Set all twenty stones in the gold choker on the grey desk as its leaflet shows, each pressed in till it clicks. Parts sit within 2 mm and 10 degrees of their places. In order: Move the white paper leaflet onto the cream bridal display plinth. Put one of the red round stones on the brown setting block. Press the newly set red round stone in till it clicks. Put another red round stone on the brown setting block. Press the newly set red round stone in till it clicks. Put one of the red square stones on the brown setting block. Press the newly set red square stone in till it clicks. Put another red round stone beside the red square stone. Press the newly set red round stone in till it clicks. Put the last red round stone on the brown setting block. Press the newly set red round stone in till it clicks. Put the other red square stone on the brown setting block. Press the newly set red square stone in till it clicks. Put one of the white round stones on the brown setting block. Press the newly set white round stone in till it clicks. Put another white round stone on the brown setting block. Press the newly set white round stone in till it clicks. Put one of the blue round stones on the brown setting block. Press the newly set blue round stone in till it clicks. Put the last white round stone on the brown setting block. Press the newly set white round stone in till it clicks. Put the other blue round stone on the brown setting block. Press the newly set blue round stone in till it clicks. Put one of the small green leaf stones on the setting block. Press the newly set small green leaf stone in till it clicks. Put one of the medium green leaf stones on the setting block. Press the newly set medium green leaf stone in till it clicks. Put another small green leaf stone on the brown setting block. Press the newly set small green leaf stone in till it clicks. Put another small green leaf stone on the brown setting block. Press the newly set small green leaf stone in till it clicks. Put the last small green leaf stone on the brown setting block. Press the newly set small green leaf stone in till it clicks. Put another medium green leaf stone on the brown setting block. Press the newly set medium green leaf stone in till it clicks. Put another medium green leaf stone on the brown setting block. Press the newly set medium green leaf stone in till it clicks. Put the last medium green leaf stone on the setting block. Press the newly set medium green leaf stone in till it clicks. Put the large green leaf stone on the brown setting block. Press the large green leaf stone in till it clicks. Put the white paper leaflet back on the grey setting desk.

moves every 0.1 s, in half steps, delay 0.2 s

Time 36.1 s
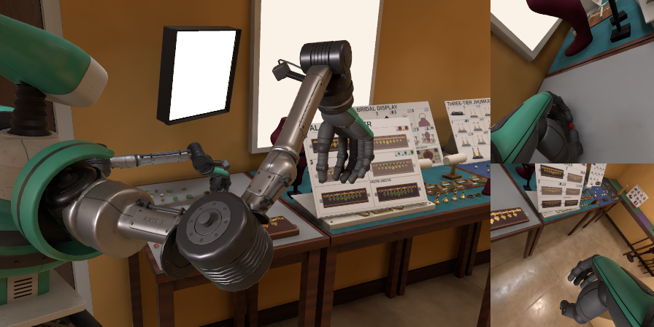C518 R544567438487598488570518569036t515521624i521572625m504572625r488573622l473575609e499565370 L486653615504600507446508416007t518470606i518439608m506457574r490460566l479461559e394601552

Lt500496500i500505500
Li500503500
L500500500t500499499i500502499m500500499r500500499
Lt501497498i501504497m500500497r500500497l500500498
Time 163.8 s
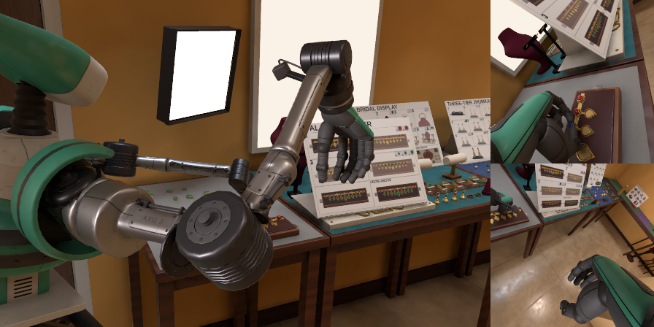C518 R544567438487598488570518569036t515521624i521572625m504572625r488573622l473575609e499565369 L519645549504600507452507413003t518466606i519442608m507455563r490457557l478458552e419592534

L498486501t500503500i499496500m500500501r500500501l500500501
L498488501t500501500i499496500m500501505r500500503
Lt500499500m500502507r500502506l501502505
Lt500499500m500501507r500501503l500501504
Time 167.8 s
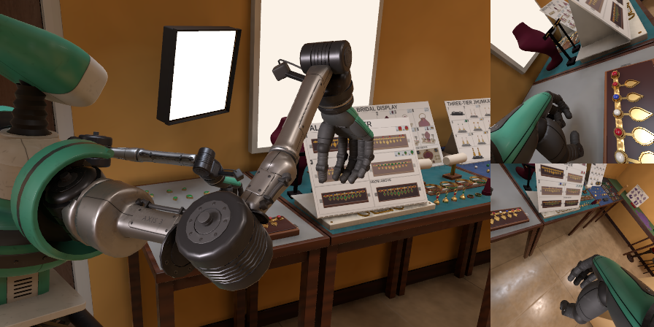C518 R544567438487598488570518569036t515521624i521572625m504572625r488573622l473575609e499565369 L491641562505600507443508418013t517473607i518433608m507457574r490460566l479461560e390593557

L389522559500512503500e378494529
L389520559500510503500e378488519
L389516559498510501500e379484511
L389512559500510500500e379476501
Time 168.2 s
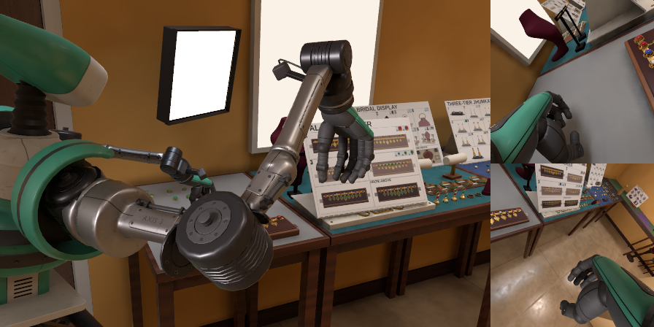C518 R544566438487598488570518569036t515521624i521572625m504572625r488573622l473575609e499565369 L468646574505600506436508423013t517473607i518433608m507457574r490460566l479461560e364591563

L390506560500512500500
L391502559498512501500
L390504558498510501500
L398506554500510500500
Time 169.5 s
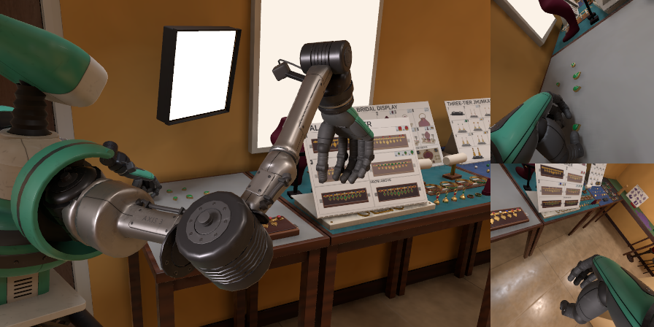C518 R544567438487598488570518569036t515521624i521572625m504572625r488573622l473575609e499565369 L423649596505600505425507434013t517473607i517433608m507457574r490460566l479461560e323579553

L500516500
L500518500
L500514500
hold
hold
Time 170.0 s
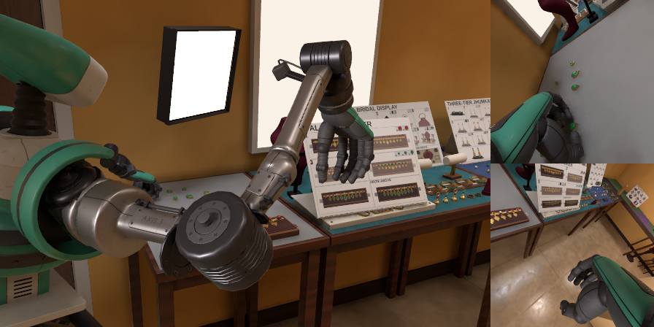C518 R544567438487598488570518569036t515521624i521572625m504572625r488573622l473575609e499565369 L423652596505600505425507434013t517473607i517433608m507457574r490460566l479461560e324580554

hold
Lt500495500i500505500
hold
Li500505500
Lt500498500i501505500
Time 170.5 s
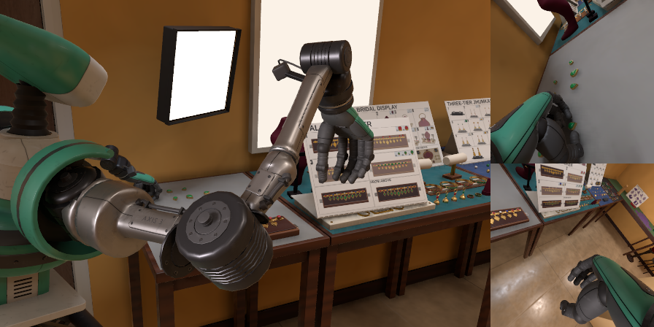C518 R544567438487598488570518569036t515521624i521572625m504572625r488573622l473575609e499565369 L423653596505600505425507434009t517471607i517436608m507457574r490460566l479461560e324580554

Li501505500
Lt500498500i501505500
Lt500497500i500505500
Lt500500499i500501499
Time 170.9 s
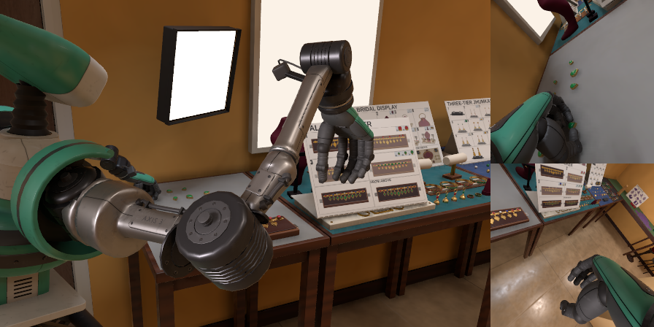C518 R544567438487598488570518569036t515521624i521572625m504572625r488573622l473575609e499565369 L423653596505600505425507434004t517468607i518441608m507457574r490460566l479461560e324580554

Lt501498498i501503497m500499499r500499498l500500498
Lt501496497i501504496m500500497r500500497
L500494500i501504498l501500497
L500480500m500500497r500500497
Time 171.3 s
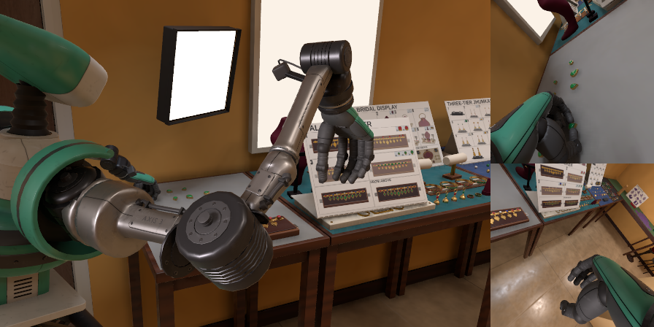C518 R544567438487598488570518569036t515521624i521572625m504572625r488573622l473575609e499565369 L423653596505600505425507434003t517467606i519443608m507457573r490460566l479461559e324580554

L505472494t499499499i500503499m500500497r500500497l501499498
L512472483500502500500m500500497l500500498
L527482463499506498500m500499498r500499498l500499498
L546490442500508500500t500499499
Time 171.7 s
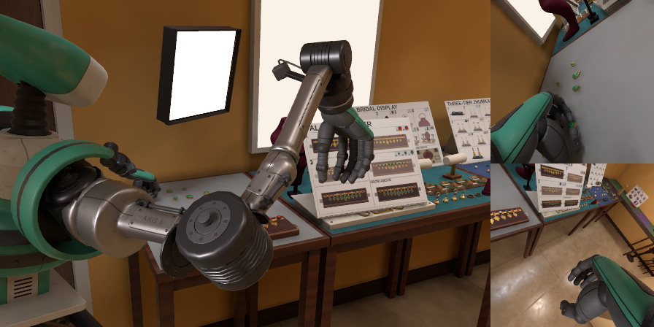C518 R544566438487598488570518569036t515521624i521572625m504572625r488573622l473575609e499565369 L423650595505600505426507434002t518466606i519442608m507457570r490460562l479460556e323579553

L561498419500512500500
L570500407500514500500e546518520
L572498403500514500500e554520521
L573490402500512500500e560520522
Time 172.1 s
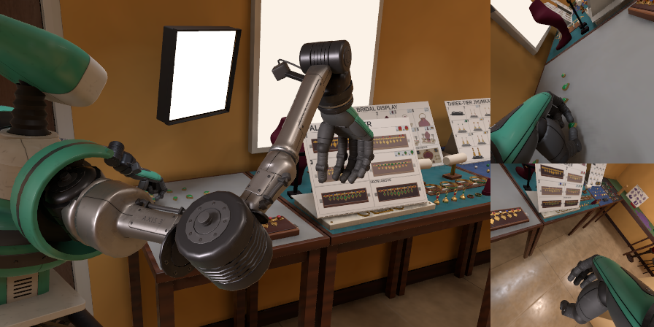C518 R544566438488598488570518569036t515521624i521572625m504572625r488573622l473575609e499565369 L434647582506600504421508439003t518467606i518442608m507456567r491459560l479459554e330582557

L572484401500512500500
L573478402500514500500
L573476402500514500500
L573478402500514500500e589518510
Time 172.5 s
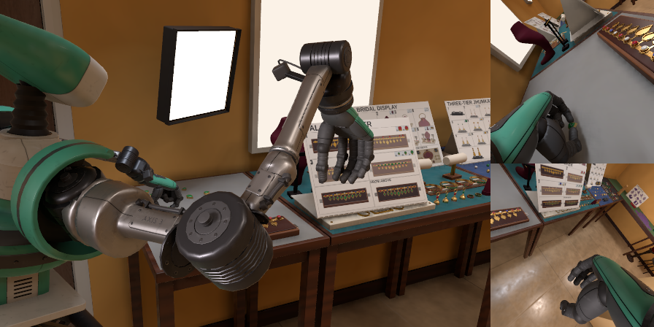C518 R544567438488598488570518569036t515521624i521572625m504572625r488573622l473575609e499565369 L450645562507600504416508446003t518467606i518442608m507456567r491459560l479459554e344587561

L573484402500514500500e595516505
L572494403499514498500e596520496
L569502406499514498500e594526487
L565506411500512500500e590522483
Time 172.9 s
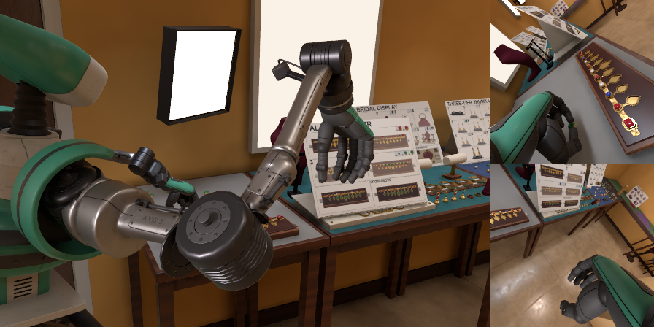C518 R544566438488598488570518569036t515521624i521572625m504572625r488573622l473575609e499565369 L466641543507600503411508455003t518467606i518442608m507456567r491459560l479459554e363591563

L553504428500510500500e576516481
L537502450e552510485
L519502472499504498500
L507502489
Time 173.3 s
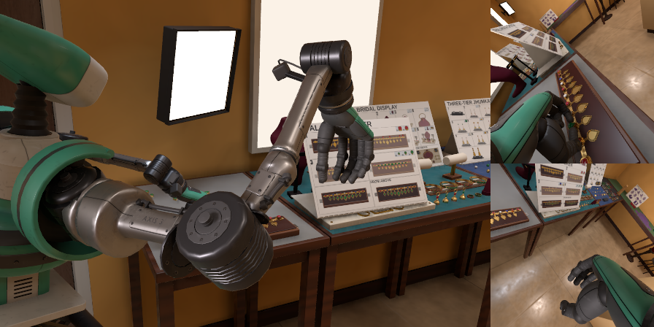C518 R544567438488598488570518569036t515521624i521572625m504572625r488573622l473575609e499565369 L478642528507600503408508462003t518467606i518442608m507456567r491459560l479459554e376594560

hold
hold
hold
L500506500
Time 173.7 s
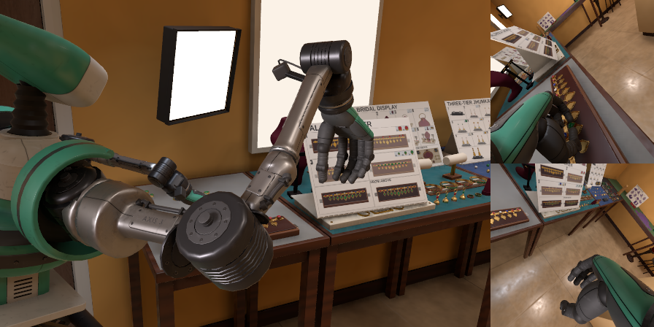C518 R544566438488598488570518569036t515521624i521572625m504572625r488573622l473575609e499565369 L481642524508600502407508463003t518467606i518442608m507456567r491459560l479459554e380595559

L498512501503498500500
L498514501
L500510500
L500506500
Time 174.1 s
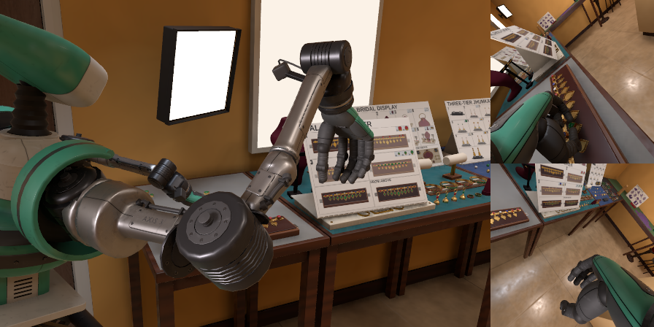C518 R544567438487598488570518569036t515521624i521572625m504572625r488573622l473575609e499565369 L480644524508600503407508463003t518467606i518442608m507456567r491459560l479459554e380596559

hold
hold
hold
L500498500500498500500i501502499
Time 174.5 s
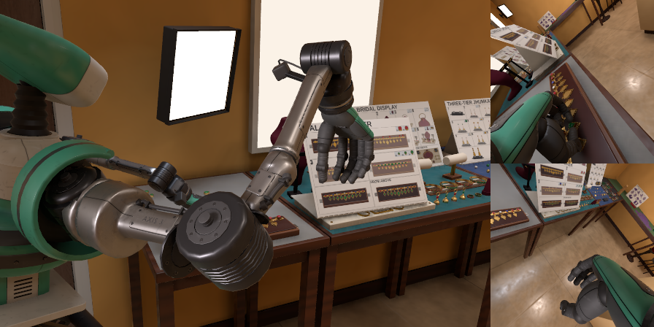C518 R544567438487598488570518569036t515521624i521572625m504572625r488573622l473575609e499565369 L480645524507600503408508463003t518467606i518442608m507456567r491459560l479459554e380596559

Lt499500500i500501500
L500498500500498500500t500501500i500499500
L500496500t500502501i499498500
L499492498t501503501i500497500
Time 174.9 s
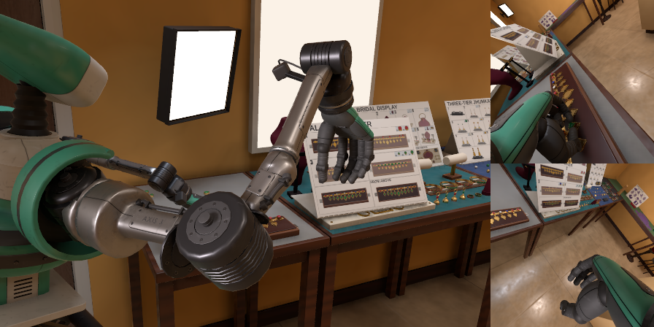C518 R544567438487598488570518569036t515521624i521572625m504572625r488573622l473575609e499565369 L480645525507600503408508462003t517467606i518442608m507456567r491459560l479459554e380596559

L499486498t500504500i499497500
L500486500t500502499i499496499m500500503r500500502l500500502
L500488500t500500499m500501504r500501504l500502503
Lt500499500i500498500m500501505r500500504l500501504
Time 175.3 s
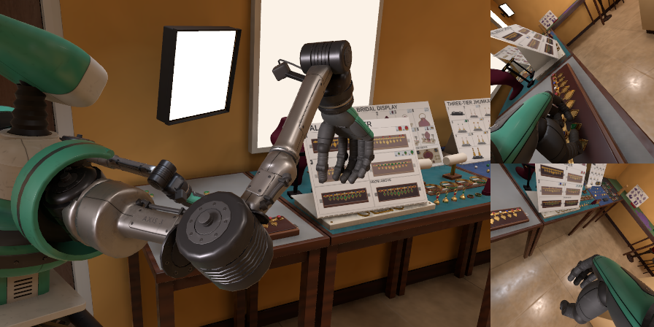C518 R544567438487598488570518569036t515521624i521572625m504572625r488573622l473575609e499565369 L480643524508600503408508461008t518471607i518439608m507456568r491459560l479459554e380596559

Lr499500503l500501503
Lm499500503
Lr500500502
hold
Lr500500501
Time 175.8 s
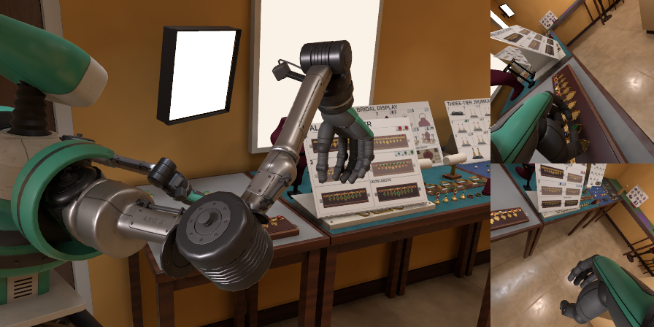C518 R544567438487598488570518569036t515521624i521572625m504572625r488573622l473575609e499565369 L480642524507600503408508461009t518470606i518436608m506457574r490460565l479461559e380595559

Lt500495500i501505500
L500500500500502500500i500505500
Li500505500
L500500503500502500500i500505500
L500502503t500499500i501505500
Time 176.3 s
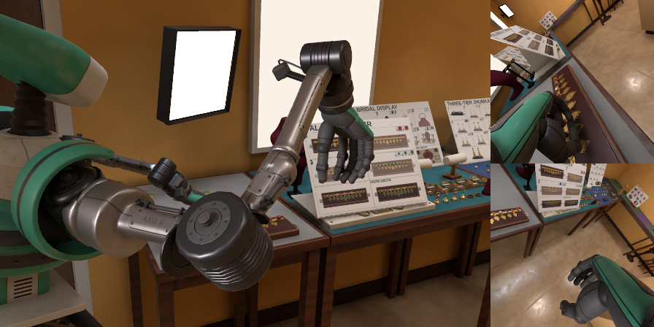C518 R544567438487598488570518569036t515521624i521572625m504572625r488573622l473575609e499565369 L480642524507600503408508462002t518466606i518440608m506457574r490460566l479461559e380595559

Lt500499500i501506500
L498506501t500498500i501506499
L500510500t500497500
L500516500t500497500
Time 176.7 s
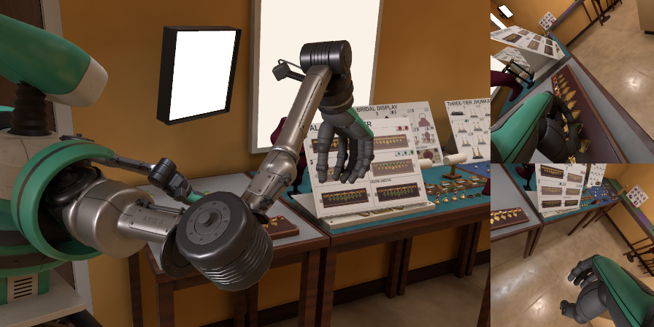C518 R544567438487598488570518569036t515521624i521572625m504572625r488573622l473575609e499565369 L480643525507600503408508463000t518464607i519446609m506457574r490460566l479461559e380595559

L500520500t500499499i500502499
L501524502t501498498i501503498m500500498r500500499l500500499
L501526504t501498499i500503499r500500498
L500526503m500500497l500500498
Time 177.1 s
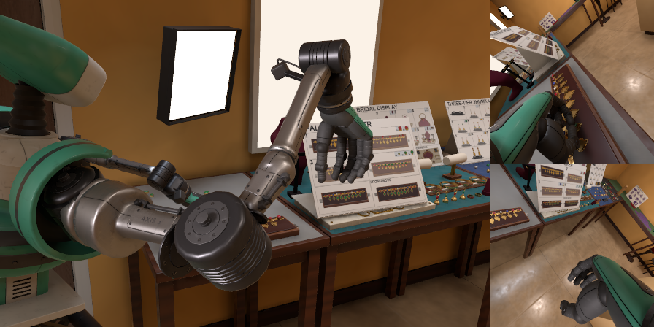C518 R544566437488598488570517569036t515521624i521572625m504572625r488573622l473575609e499565369 L480644524508600503408509463000t517463604i520450606m506457574r490460566l478461559e380596559

Lr500499498
L500516503
L501504502
L501496502e504490502
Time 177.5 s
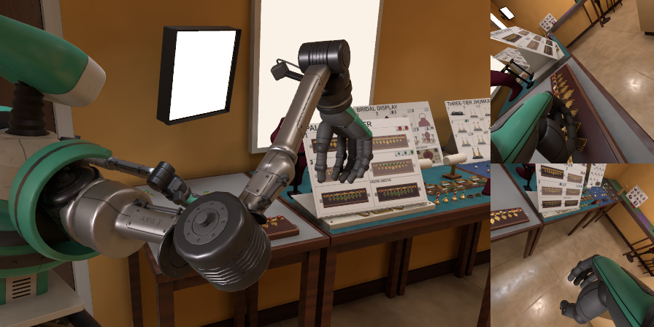C518 R544566437488598488570517569036t515521624i521572625m504572625r488573622l473575609e499565369 L480645524509600503408509463000t517463603i520451604m506457571r490459564l478461557e379597559

hold
Lt501496500i500502500
L500500500t501496499
Lt501496499m500500499r500500499l501499499
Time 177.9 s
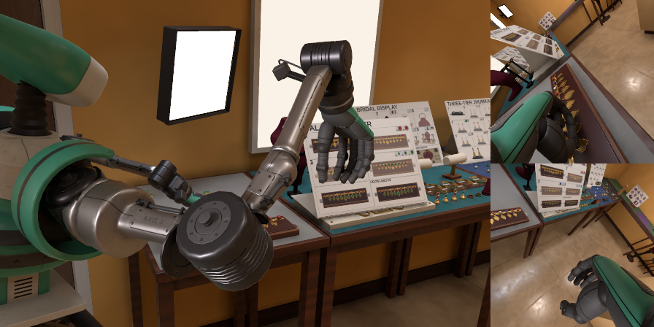C518 R544567438487598488570518569036t515521624i521572625m504572625r488573622l473575609e499565369 L481644525507600503408508463000t517462605i520451606m506457571r490459563l478461557e380595559

L500496500t500497499i500501499
L500490500t500504502i499493501m500500501r500501501l501500501
L498484507500498500500t500510501i498484501m500500502r500500502l500500502
L492484519498494501500t500512501i498483501r500500502
L480488543500490500500t500509500i499487500m500500502r500500502l500500502
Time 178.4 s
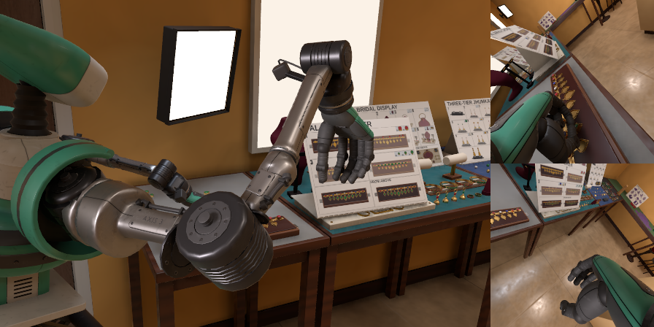C518 R544567438487598488570518569036t515521624i521572625m504572625r488573622l473575609e499565369 L481643525507600503408508463000t517463606i519447607m506457571r490459563l479461557e380595559

L470494572500482500500t500505500i499494500m500500502
L461498596500476500500
L457500607500472500500e435482515
L453504613500472500500e436482512
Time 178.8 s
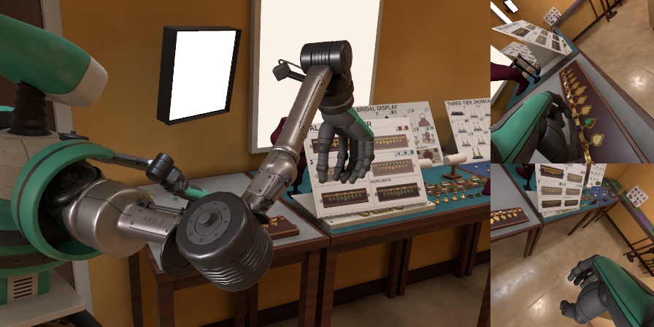C518 R544567438487598488570518569036t515521624i521572625m504572625r488573622l473575609e499565369 L477641533507600504411508456015t517474606i517432607m506457573r490459565l479461559e374594561

L455512614500470500500e441486508
L453522615500470500500
L453524615500470500500
L453522615501470502500
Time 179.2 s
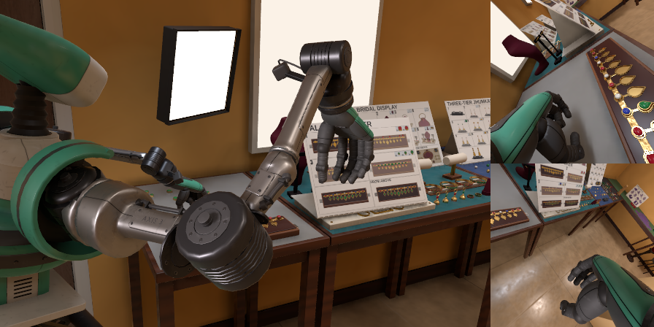C518 R544567438487598488570518569036t515521624i521572625m504572625r488573622l473575609e499565369 L465643559506600504423508437016t517475606i517431608m506457574r490459566l479461559e358590563

L453516613501470502500
L455508614502472499500e472488499
L453502615502472499500e474486500
L452500614500470500500e483488501
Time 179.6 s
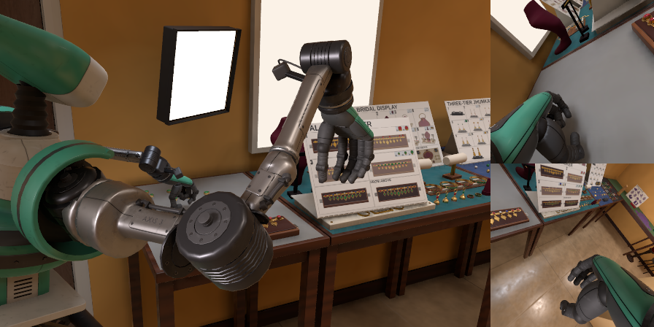C518 R544566438488598488570518569036t515521624i521572625m504572625r488573622l473575609e499565369 L455647582504600506438507422016t517475606i517431608m506457574r490459566l479461559e351589562

L453502612500470500500e490494500
L456504610500472500500e497496500
L459506603502474499500
L466508583503478500500
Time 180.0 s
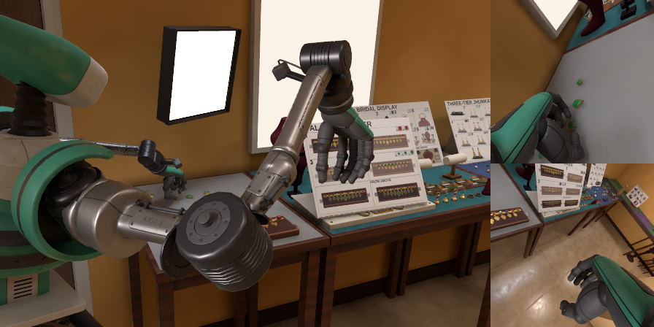C518 R544567438487598488570518569036t515521624i521572625m504572625r488573622l473575609e499565369 L445648606503600506455507411016t517475606i517431608m506457574r490459566l479461559e348588562

L476508557501484502500
L488504530
L496500511502496499500
hold
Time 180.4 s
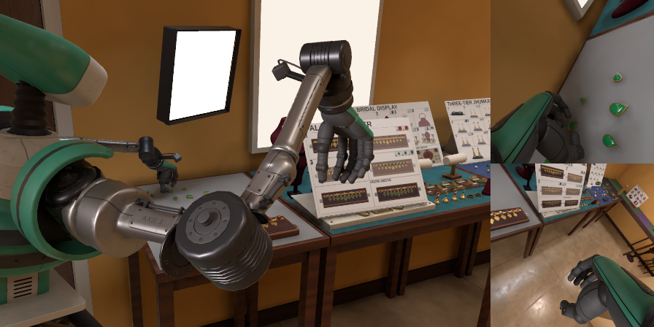C518 R544567438487598488570518569036t515521624i521572625m504572625r488573622l473575609e499565369 L438649621502600506468507405016t517475606i517431608m506457574r490459566l479461559e350588562

hold
L500500500
L500504500
L500512500
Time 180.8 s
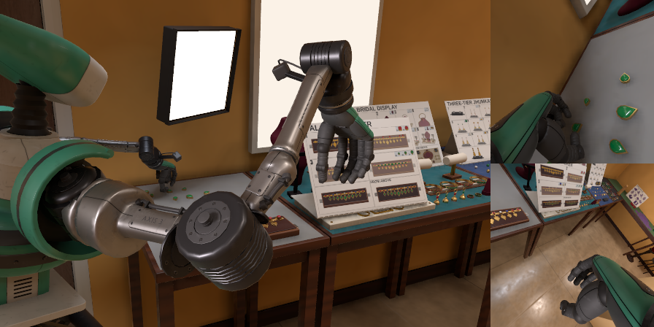C518 R544566438487598488570518569036t515521624i521572625m504572625r488573622l473575609e499565369 L437649621503600507469508405016t517475606i517431608m506457574r490459566l479461559e349588562

L500518500
L500516500
L500512500
hold
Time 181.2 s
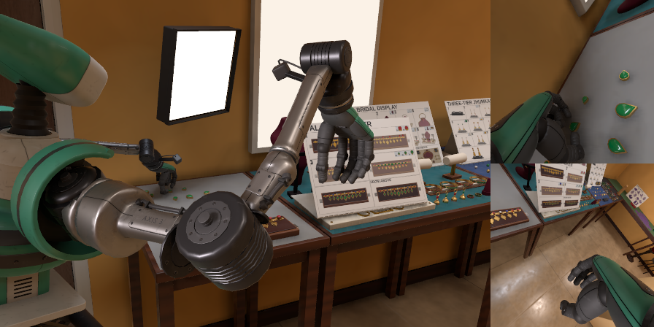C518 R544567438487598488570518569036t515521624i521572625m504572625r488573622l473575609e499565369 L438652622503600507469508405016t517475606i517431608m506457574r490459566l479461559e350589562

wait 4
Lt499501500
L497502500
hold
Lt500501501
hold
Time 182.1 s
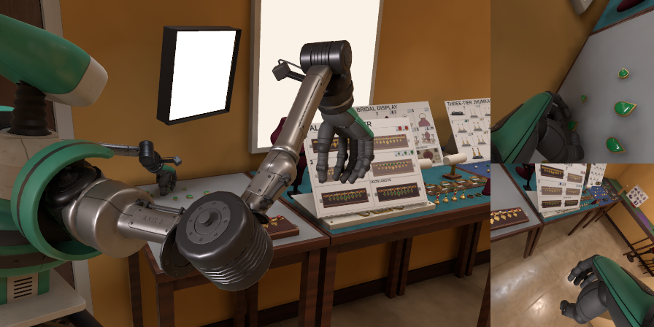C518 R544567438487598488570518569036t515521624i521572625m504572625r488573622l473575609e499565369 L437653622503600507469508405016t517475606i517431608m506457574r490459566l479461559e350589562

Lt500498501i500503500
Lt501496500i501505500
hold
Lt500496500i500505500
Li500505500
Li500505500
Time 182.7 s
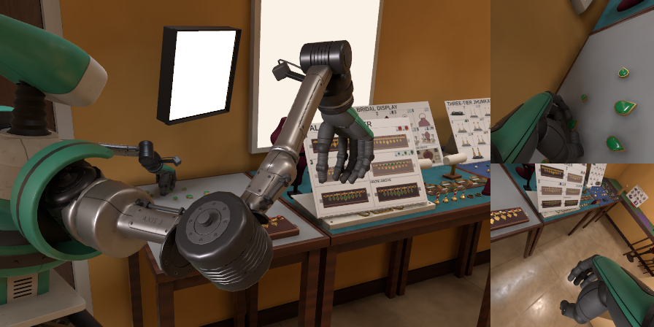C518 R544567438487598488570518569036t515521624i521572625m504572625r488573622l473575609e499565369 L437653621503600507469508405010t518472606i518436608m506457574r490459566l479461559e350589562

Lt500498500i501505500
Lt500497500i500505500
Lt501500500i500501499
Lt501498499i501503498m500500499r500500499l500500499
